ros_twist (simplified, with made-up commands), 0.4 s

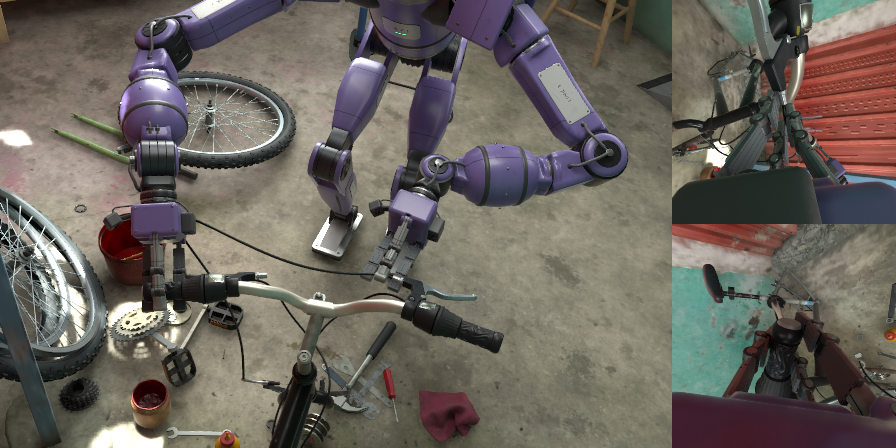R 884 -201 644, 72 36 -59, -59 -14 -80, 29. L 696 143 665, 97 -13 -23, 22 -7 97, 4. Camera 1585 236 1664, -69 -15 -71, -31 95 10

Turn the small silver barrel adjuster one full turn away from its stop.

right_twist: {linear: {x: 0.000, y: 0.000, z: 0.000}, angular: {x: 0.00, y: 0.00, z: 0.00}}
right_gripper: {position: 0.000}
left_twist: {linear: {x: 0.004, y: -0.004, z: 0.005}, angular: {x: -0.07, y: -0.67, z: -0.04}}
left_gripper: {position: 0.000}
